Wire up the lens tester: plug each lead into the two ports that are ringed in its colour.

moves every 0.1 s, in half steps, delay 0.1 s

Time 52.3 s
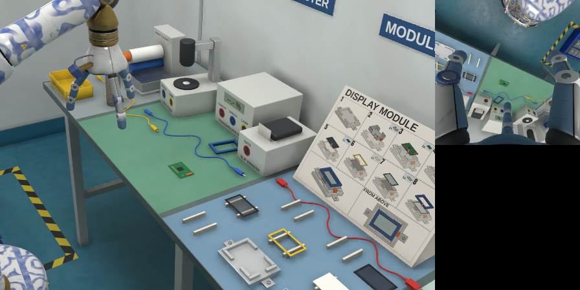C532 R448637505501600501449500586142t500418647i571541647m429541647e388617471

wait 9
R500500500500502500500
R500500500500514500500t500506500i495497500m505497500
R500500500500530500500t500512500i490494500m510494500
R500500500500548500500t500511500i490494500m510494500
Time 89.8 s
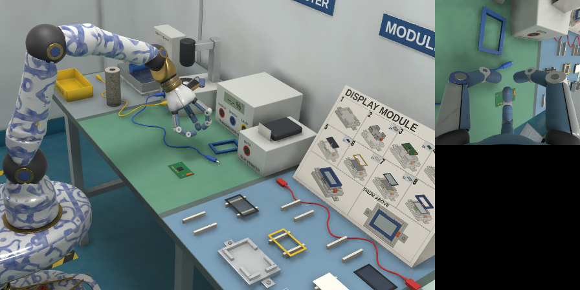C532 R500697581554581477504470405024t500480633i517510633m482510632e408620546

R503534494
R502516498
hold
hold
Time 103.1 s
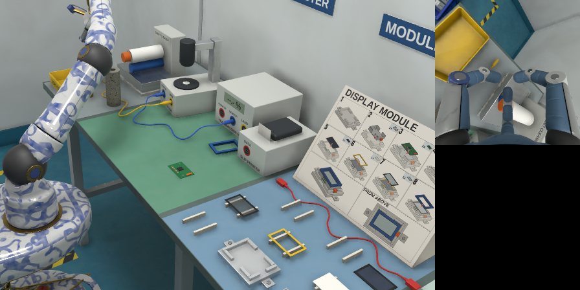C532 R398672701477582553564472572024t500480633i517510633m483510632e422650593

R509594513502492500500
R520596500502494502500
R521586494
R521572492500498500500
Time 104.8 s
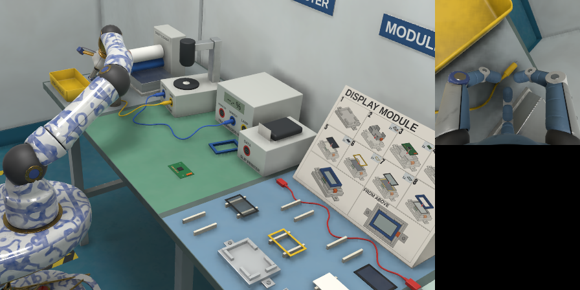C532 R402709705472581551556471577024t500480633i517510633m483510632e435664593

R497516508t500504500i497498500m502498500
R498510504t500506500i495497500m504497500
hold
R500504500t500504500i495497500m504498500
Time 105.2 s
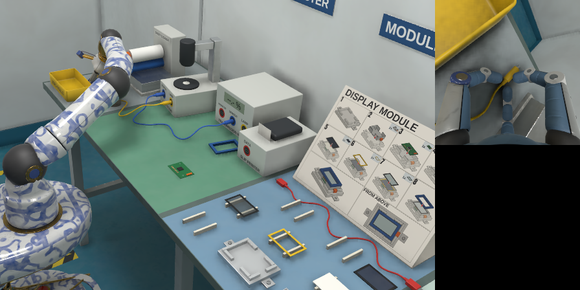C532 R402712706471581551556471578017t500484633i514508633m485508633e435665594

Rt500504500i495497500m504498500
R500504500t500504500i495497500m504498500
R500506500t500504500i499500500m504497500
Rt500502500m504497500
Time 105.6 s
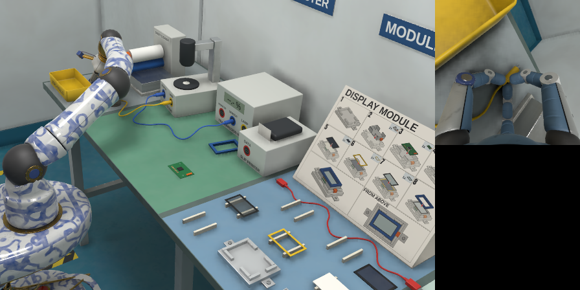C532 R401712706471581552556470577008t500489633i511506633m489506633e435665594

Rt500500499i498499499m501500500
Rt500502498i495497497m503498497
Rt500504497i493496496m504497496
R500496500
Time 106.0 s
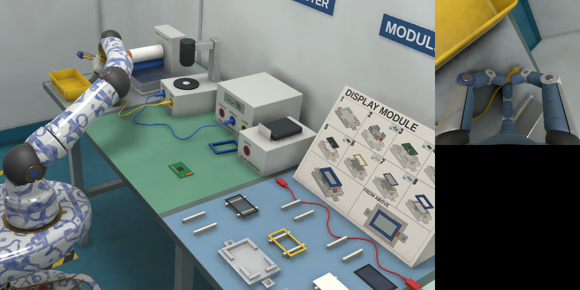C532 R402713706471581552556470577007t500489633i511506632m491506633e435665594

R502486500
R504474496
R505466491t500503499i499500501m503497498
R505464491
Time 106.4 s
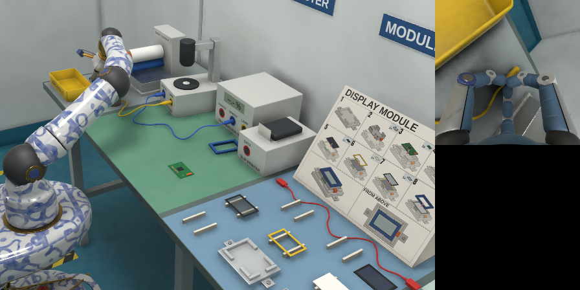C532 R402709706471581551556471578002t500490632i506503629m491506632e435663593

R505470491
R505484493t500503498i499499500m504497497
R502494498
hold
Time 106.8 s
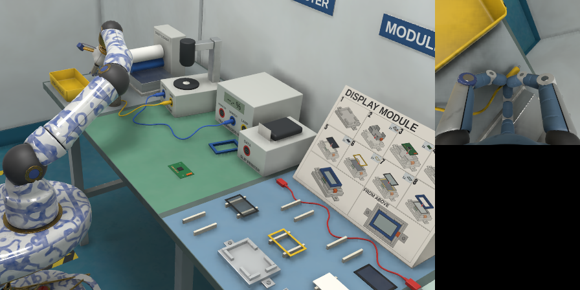C532 R403704704471581551556471577002t500490633i506503630m491506633e435662592

hold
R498482504502502502500e494490499
R497462508506504503500e492484497
R493442509509504505500e489480495
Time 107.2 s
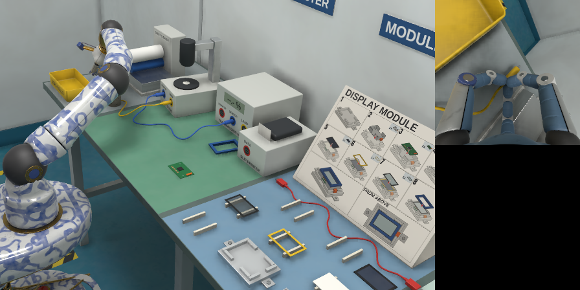C532 R403701705471580553557470577002t500490633i505503630m491506633e434660592

R495428513511506507500
R500410516515510506500
R506400517519510508500
R518396516521510508500
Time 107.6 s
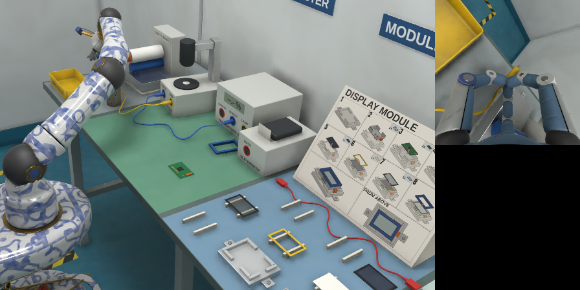C532 R402683708471573562563466570002t500490633i505503630m491506633e431655591

R530400515519512508500
R540404514519512508500t500504497i498499499m505496496
R546406513521512508500
R553408504519512506500t500505497m506496496
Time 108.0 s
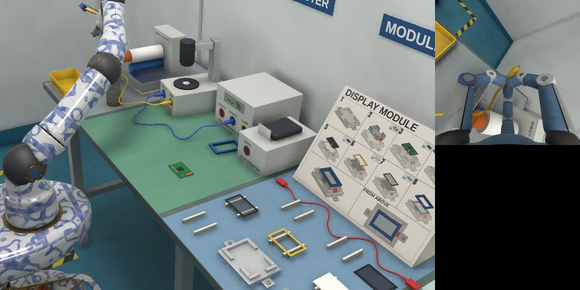C532 R409661712472561574570461559002t500490633i505503630m491506633e429652589

R557412492517512506500
R562420475515514504500i498498499
R566428459512516503500
R566442441508514501500
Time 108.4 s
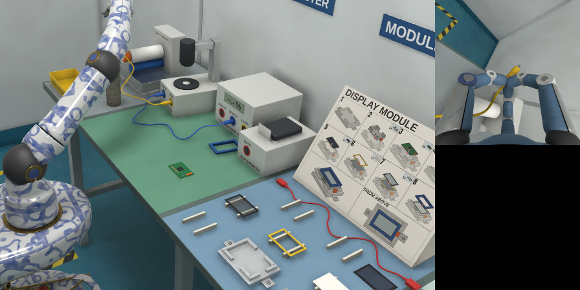C532 R423642709478551583577457547002t500490633i505503630m491506633e431647583

R565454429502514502500i498499499m505496496e526466425
R562464421500514502500t500504498i499499500e521464419
R559472417498514500500m504496497
R563476413496512498500m505496496
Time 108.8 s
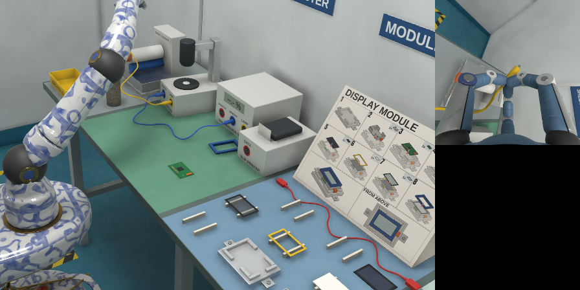C532 R437633692487549586582457537002t500490633i505503630m491506633e437640565

R559476413496512500500t500504497i498498499
R559480415496514500500t500505496i497498498m506495495
R559482413496514498500
R559488413494516499500e509492433
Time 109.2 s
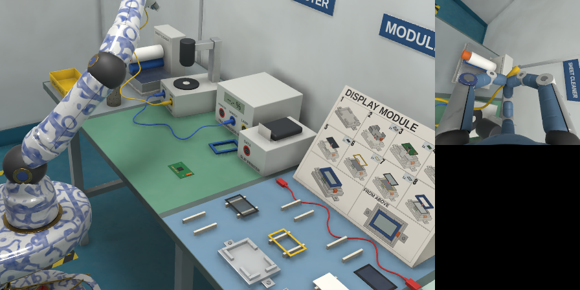C532 R450628673496551586586457529001t500491633i505503630m491506633e439636548

R563494411492520499500e505494433
R561504411492522499500e496492430
R559512411492522499500e488490429
R557518413490524497500
